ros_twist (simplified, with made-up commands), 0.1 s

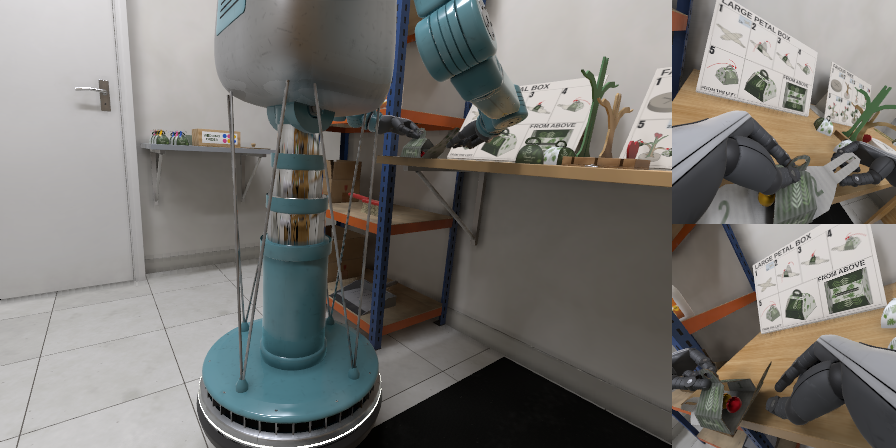R 412 -113 820, -6 90 -44, 100 6 0, 3, tips 15 34 124, 16 59 126, 6 44 75. L 407 17 843, -6 -91 -41, -100 6 0, 0, tips 17 -40 124, 17 -53 125, 7 -44 65. Base. Camera -379 -714 785, 56 80 -21, 83 -56 5

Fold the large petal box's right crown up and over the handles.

right_twist: {linear: {x: 0.000, y: 0.010, z: 0.019}, angular: {x: 0.00, y: 0.00, z: 0.00}}
right_gripper: {position: 0.002}
right_thumb: {thumb_x: 0.000, thumb_y: 0.000, thumb_z: 0.000}
right_index: {index_x: 0.000, index_y: 0.000, index_z: 0.000}
right_middle: {middle_x: 0.000, middle_y: 0.000, middle_z: 0.000}
left_twist: {linear: {x: 0.000, y: 0.000, z: 0.000}, angular: {x: 0.00, y: 0.00, z: 0.00}}
left_gripper: {position: 0.000}
left_thumb: {thumb_x: 0.000, thumb_y: 0.000, thumb_z: 0.000}
left_index: {index_x: 0.000, index_y: 0.000, index_z: 0.000}
left_middle: {middle_x: 0.000, middle_y: 0.000, middle_z: 0.000}
cmd_vel: {linear: {x: 0.000, y: 0.000}, angular: {z: 0.00}}
